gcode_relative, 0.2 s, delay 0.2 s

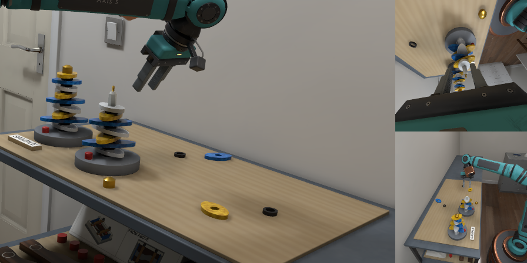R 645 -3 219, -20 50 -84, -92 -38 -1, 42. Base. Camera 61 -1079 417, 55 80 -23, 84 -54 11

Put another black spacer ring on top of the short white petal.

G91 G1 X21.8 Y-38.2 Z-21.7 A-3.8 B-2.2 C4.6 S41.6
